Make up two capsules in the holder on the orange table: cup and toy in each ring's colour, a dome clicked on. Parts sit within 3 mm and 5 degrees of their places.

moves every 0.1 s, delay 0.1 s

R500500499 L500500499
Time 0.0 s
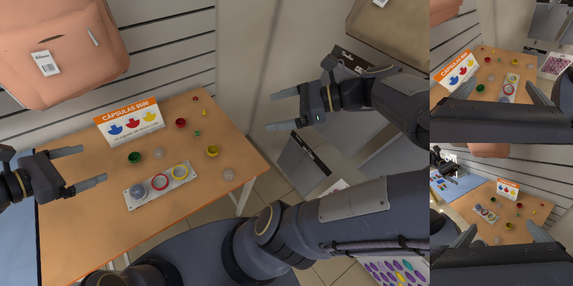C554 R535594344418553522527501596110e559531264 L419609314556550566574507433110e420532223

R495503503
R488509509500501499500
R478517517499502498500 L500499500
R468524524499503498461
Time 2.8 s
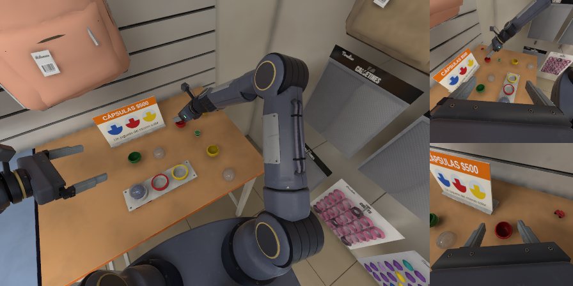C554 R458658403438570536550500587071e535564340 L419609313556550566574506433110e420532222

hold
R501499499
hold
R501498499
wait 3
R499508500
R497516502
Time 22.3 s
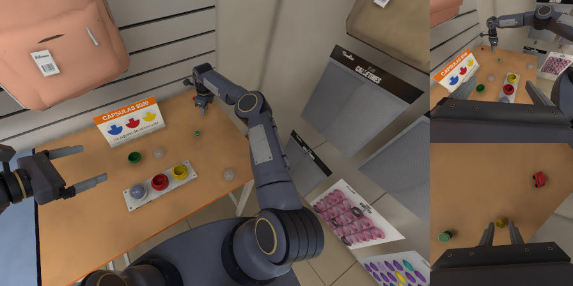C554 R485674423498600507534494594031e528602354 L419609313556550566574506433110e420532222

hold
R501499499
hold
hold
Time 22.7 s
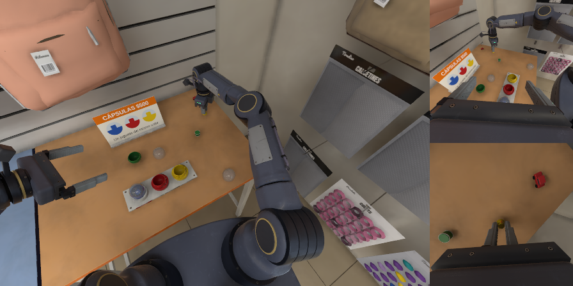C554 R485674423498600507534495594016e528602353 L419609313556550566574506433110e420532222

hold
hold
R500489494
R498479487
R493473472
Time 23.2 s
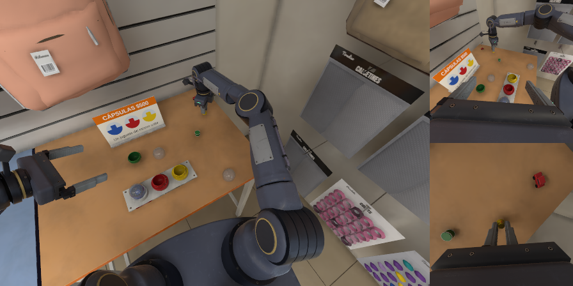C554 R485673422498600507534495594015e528601353 L419609313556550566574506433110e420532222

R489475457
R487479447
R487485443
R486491442
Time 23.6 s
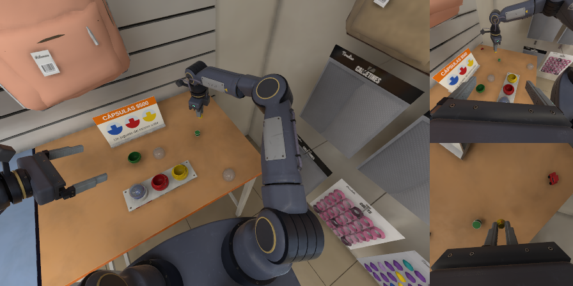C554 R480662405498600507534494594015e538586351 L419609313556550566574506433110e420532222

R485493442e506472488
R484495441e501474488
R485496442
R486498442
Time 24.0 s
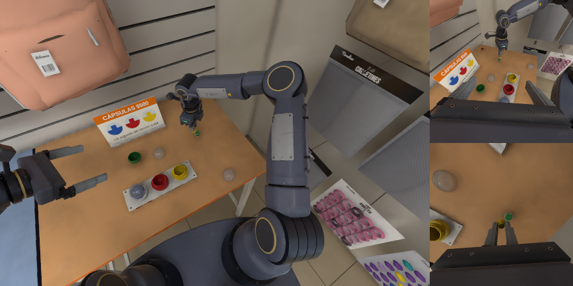C554 R475660384498600507534494594015e541574346 L419610313556550566574507433110e420532222

R485498441
R486499442
R486499442
R486501445
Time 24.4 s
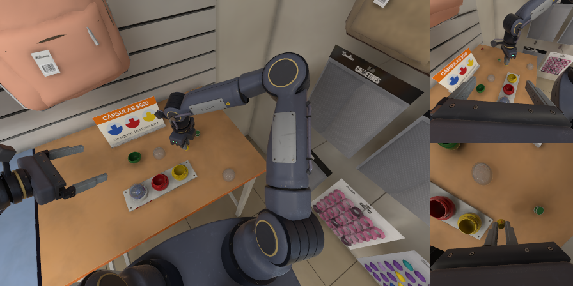C554 R468660357498600507534494594015e539566341 L419610313556550566574506433110e420532222

R487503449
R491505462
R495506477
R498504489
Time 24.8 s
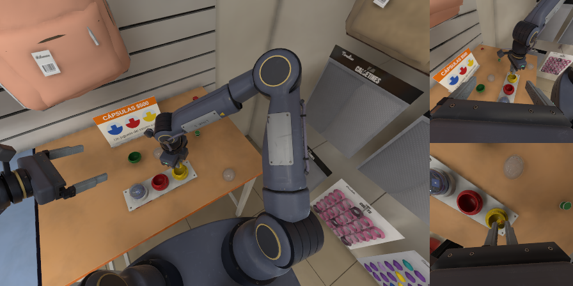C554 R464661339498600507534494594015e533562338 L419610314556550566574506433110e420532222

R500501496
hold
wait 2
R501506499
R501513499
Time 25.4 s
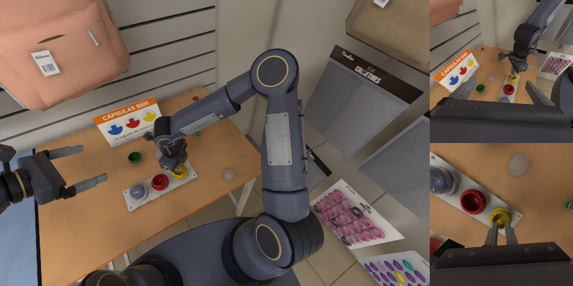C554 R463662338498600507534494594015e531562338 L419610313556550566574506433110e420532222

R501517499
R501517500
R502515500
R501510499500500501510
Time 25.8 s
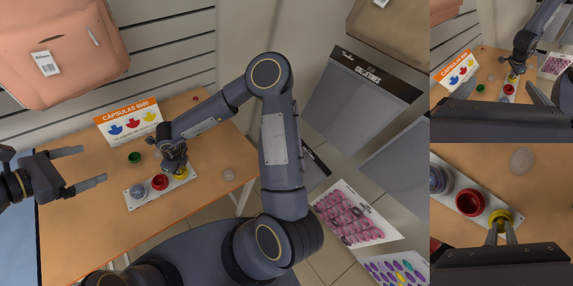C554 R463668338498600507534494594015e529565340 L419610313556550566574506433110e420532222

R501504499500500500503
hold
hold
hold
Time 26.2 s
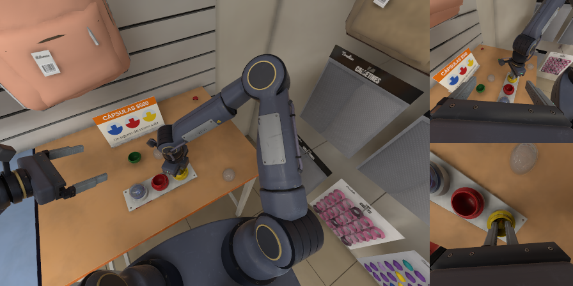C554 R464671338498600507534494594017e528566341 L419610313556550566574506433110e420532222

R501500500
hold
hold
hold
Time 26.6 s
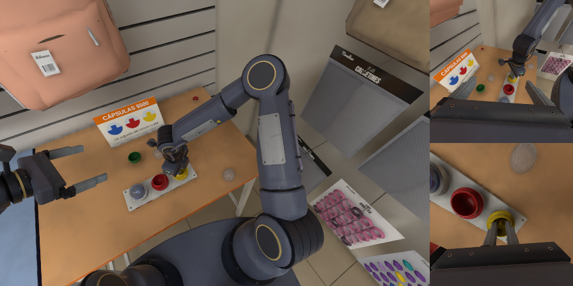C554 R464671338498600507534494594018e528566341 L419610313556550566574506433110e420532222

hold
R501490499
R502481499500500501500
R510477499502502504500
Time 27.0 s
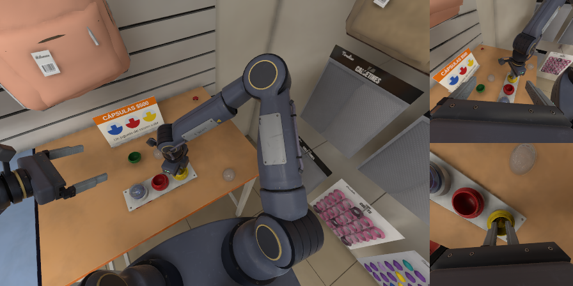C554 R464669338498600507534494594018e528566340 L419610313556550566574506433110e420532222

R520479498503504507500
R532485498505506510500
R540493498506507513540
R544497498507507514540
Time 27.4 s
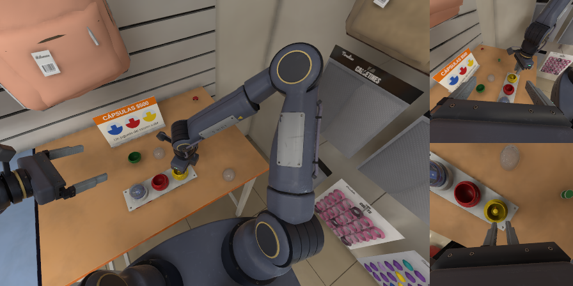C554 R473662338487598513540493591018e540557335 L419610313556550566574506433110e420532222

R545497497507508515540
R543496497507508514540e539480466
R543497497506507514540e542488469
R539498497505506513534e543498475
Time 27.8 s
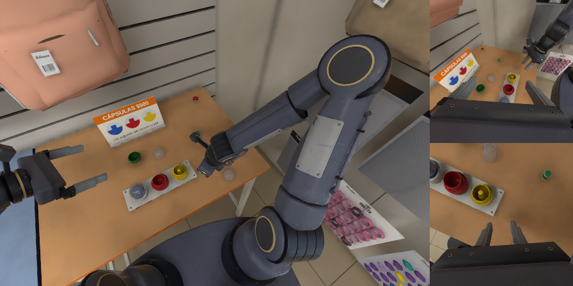C554 R491660337470592525551494586047e557547321 L419610314556550566574506433110e420532223

R535499497505506512500
R532499498505506511500e545511481
R532501499506506510500e547515480
R530502498506506510500e548520479
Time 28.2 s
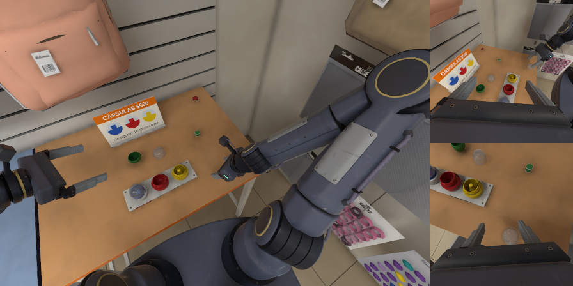C554 R503660336458585532558497581074e575548312 L419610314556550566574506433110e420532223

R523504498504505509500e542523485
R514505500503503506500e532522492
R506504501
R502502500501501501500
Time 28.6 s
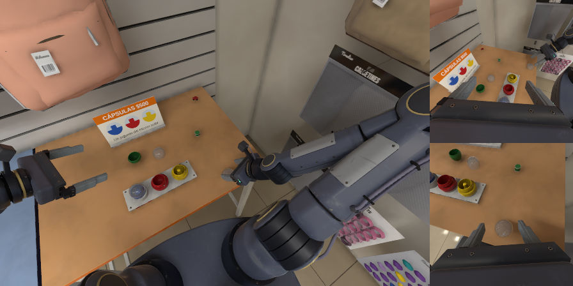C554 R512662336451577540563500577074e591557306 L419609314556550566574507433110e420532223

hold
hold
hold
R499507501
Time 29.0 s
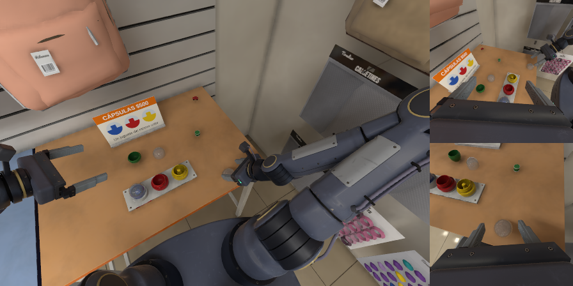C554 R513662336450576541564500577074e593559306 L419609314556550566574507433110e420532223

R497516503
R495526505
R495529505
R496525503
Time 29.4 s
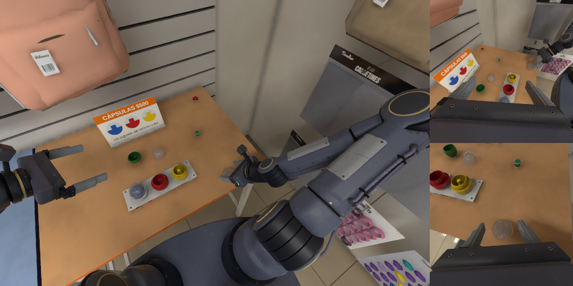C554 R512668337450576541564500577074e596568314 L419609314556550566574507433110e420532223

R498518501
R499509499
hold
hold
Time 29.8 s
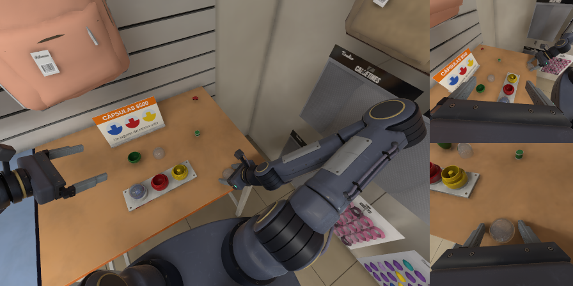C554 R510676338450577541564500577074e598580321 L419609314556550566574507433110e420532222

R500499499500500500476
hold
hold
hold
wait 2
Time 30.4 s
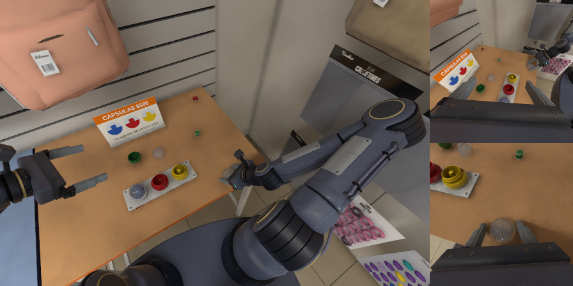C554 R510676338451577541564500577061e598580321 L419609314556550566574507433110e420532223

hold
hold
hold
R500499499500500500497
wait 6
R499490499500499500500
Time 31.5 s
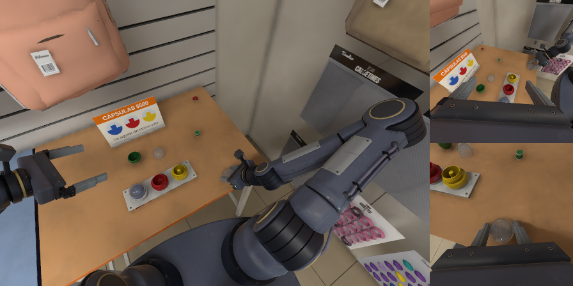C554 R510676338451577541564500577052e598580321 L419609314556550566574507433110e420532223

R496479499500498500500
R486468500500496500500
R474463500500495500500
R462468500501494500500
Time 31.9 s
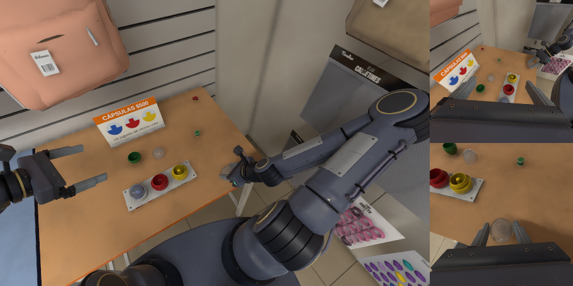C554 R509671338450577540563500578052e593569318 L419609314556550566574507433110e420532223

R453476500501493500500
R449487500500493500500
R447493501500493500500
R446499500500493500500
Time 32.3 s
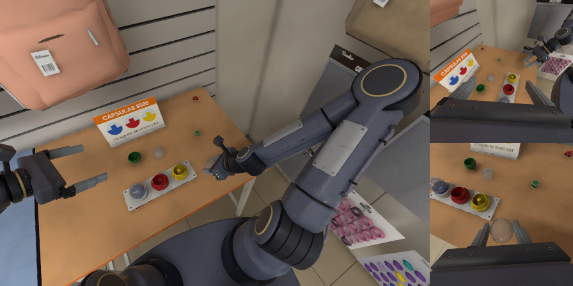C554 R490659339446577535555500584052e576558323 L419609314556550566574507433110e420532223

R447502500500493500500
R451508500500493500500
R458512500500494501500
R472515499500495501500
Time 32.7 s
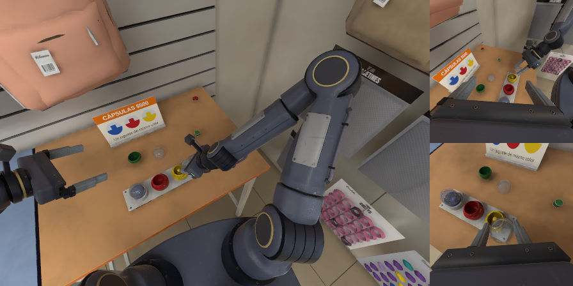C554 R469660339444577530546500589052e558561335 L419609314556550566574507433110e420532222

R487513499
R497507499501499500500
hold
hold
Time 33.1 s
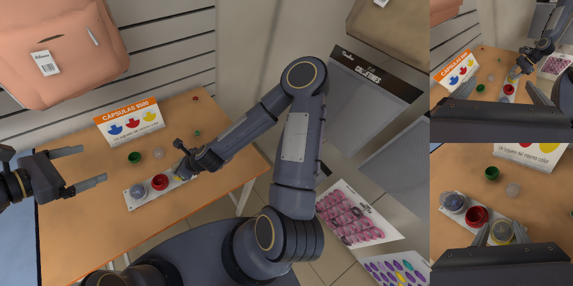C554 R461665339442577527542500591052e551569342 L419609313556550566574506433110e420532222

R501500500
hold
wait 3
R501500500
R501501500
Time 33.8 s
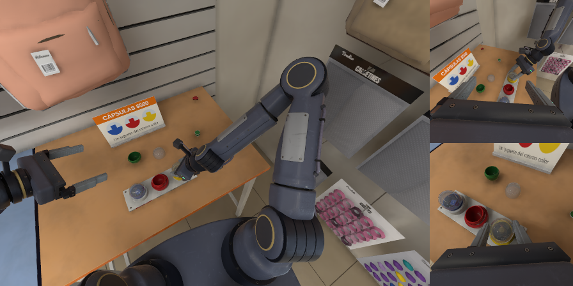C554 R461666339442577527542500591052e551569342 L419609314556550566574506433110e420532222

R500501500500500500511
R500501499
hold
hold
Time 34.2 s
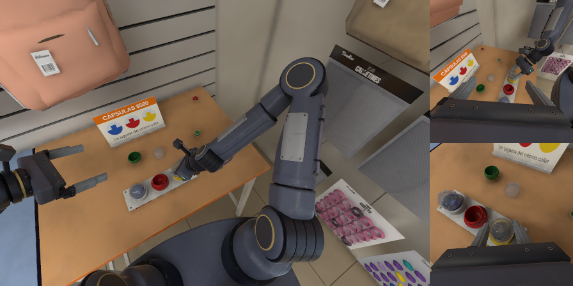C554 R461666339442577527542500591052e551570342 L419609314556550566574506433110e420532222

hold
hold
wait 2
R502491499
R502483498
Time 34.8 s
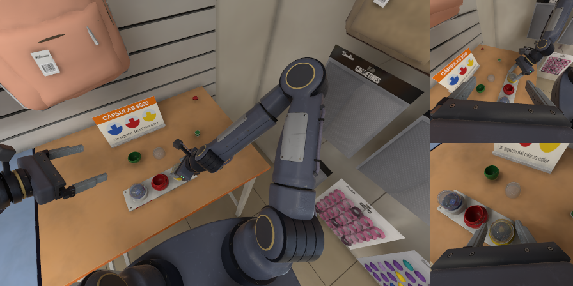C554 R461666339442577527542500591063e551570343 L419609314556550566574506433110e420532222

R502480498
R501484498
R501491498
R501496499
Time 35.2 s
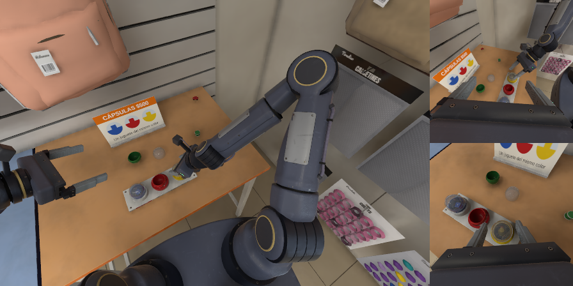C554 R461660339442577527542500591063e552562337 L419609314556550566574506433110e420532222

hold
R501499499500500500461
R501500499
hold
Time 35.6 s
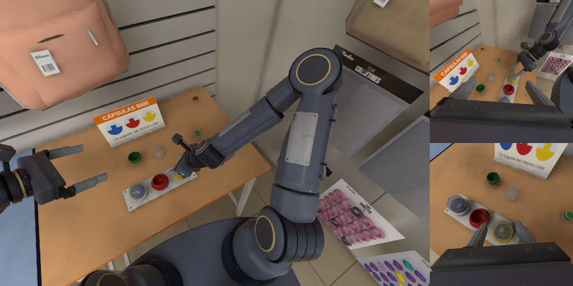C554 R462659339442577527542500591063e552561336 L419609314556550566574506433110e420532222

hold
hold
hold
hold
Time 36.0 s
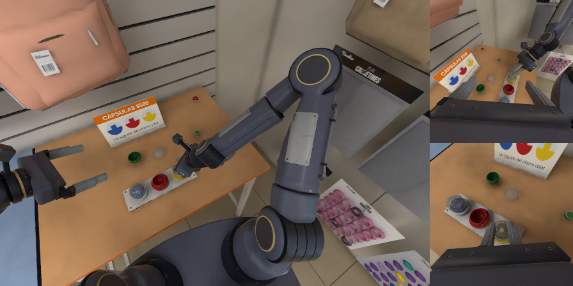C554 R462659339442577527542500591024e552561336 L419609314556550566574506433110e420532222

hold
R500500499
R500502499
R500504499
R501505500
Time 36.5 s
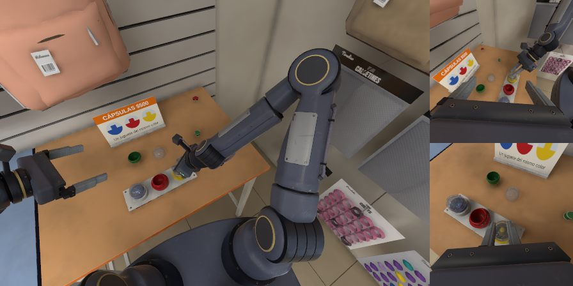C554 R462660339442577527542500591024e552561337 L419609314556550566574506433110e420532222

R501504500
R501504499
hold
hold
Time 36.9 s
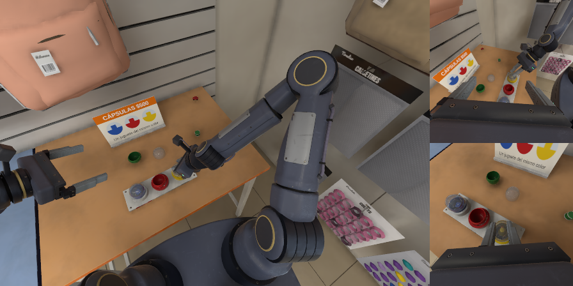C554 R461660339442576527542499591024e552563338 L419609314556550566574507433110e420532223

R501506500
R501510500499500500500
R501512499
R501514499
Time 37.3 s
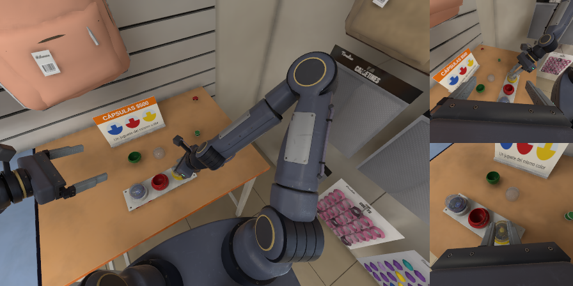C554 R461661339441576528542500591025e552564339 L419609314556550566574507433110e420532223

hold
R502514499
hold
hold
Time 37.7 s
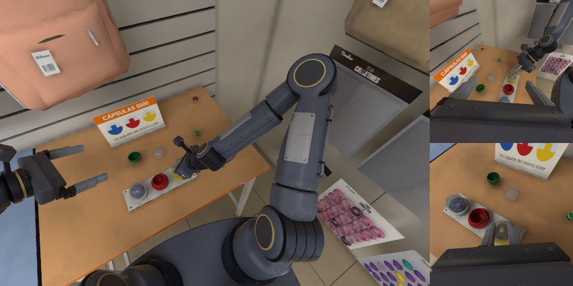C554 R461661339440575528541499591025e553566340 L419610314556550566574507433110e420532223

R501504499
R501493499
R500476500
R501461499500500499540
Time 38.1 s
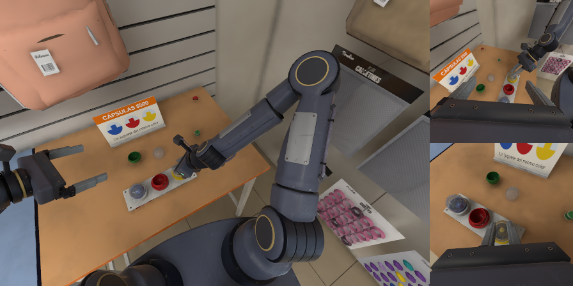C554 R462659339441576527542500591024e553563338 L419609314556550566574506433110e420532222

R501465498500500500540
R500476499500500500540
R500489500500500500540
R500495500500500500540
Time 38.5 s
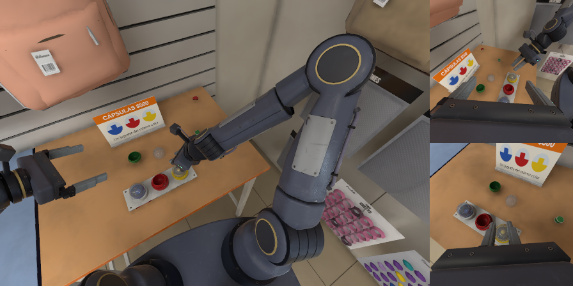C554 R461647339441576527542500591031e552548324 L419609314556550566574506433110e420532223

R501499499500500500532
hold
hold
hold
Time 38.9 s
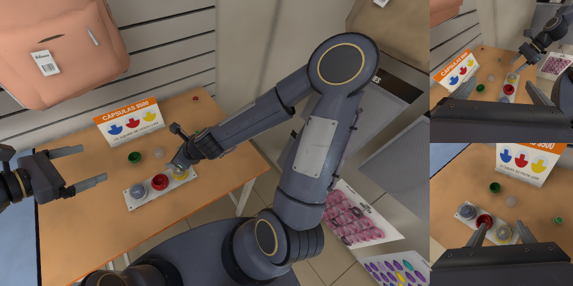C554 R462646339442576527542500591070e552547322 L419609314556550566574506433110e420532222

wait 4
R501501499
hold
hold
hold
